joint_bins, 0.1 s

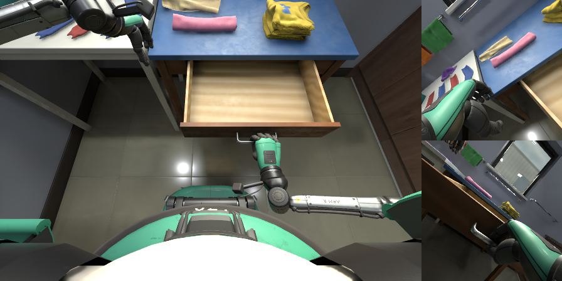R joints 35 61 -97 129 -57 -80 111, 352 -159 659, 56 0 -83, 83 0 56, 0, tips 18 46 122, 24 57 126, 6 48 123, -12 55 122, -27 66 108. L joints 92 60 -85 111 51 -63 61, 587 197 834, 5 -5 -100, -100 0 -5, 56, tips 15 -11 124, 21 -82 125, 4 -82 125, -13 -83 122, -28 -85 109. Torso joints 164. Base. Head 0 56. Camera 164 0 1178, 35 0 -94, 0 -100 0

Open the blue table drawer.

128 128 128 128 128 128 128 35 127 121 129 128 132 128 128 135 129 128 134 128 128 132 128 128 128 128 128 128 128 128 148 128 128 128 128 128 128 128 128 128 128 128 128 128 128 128 128 128 128 128 128 128
